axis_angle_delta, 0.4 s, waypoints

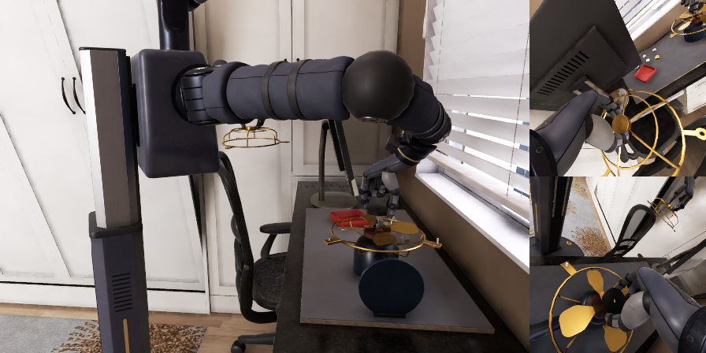R 465 -289 179, 0 0 -100, -22 97 0, 31, tips 15 15 124, 15 78 126, 6 44 72, -10 40 64, -21 39 57. L 404 321 326, 0 0 -100, -87 49 1, 33, tips 15 -23 124, 23 -71 126, 7 -72 125, -10 -43 56, -22 -42 51. Base. Camera -117 -932 454, 41 89 -23, 91 -42 -2

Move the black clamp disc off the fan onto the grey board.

right position: 0.4 0.2 0.5; gripper: 1.5; thumb: 0.1 0.9 0.0; index: 0.0 -0.8 -0.1; middle: 0.0 0.0 -0.1; ring: 0.0 0.0 0.0; little: 0.0 0.0 0.0
left position: -0.1 0.1 0.0; gripper: 1.8; thumb: 0.2 -1.9 -0.5; index: 0.1 0.9 -0.2; middle: -0.2 1.1 -0.4; ring: 0.0 0.0 0.0; little: 0.0 0.0 0.0
base: 0.0 0.0 0.0
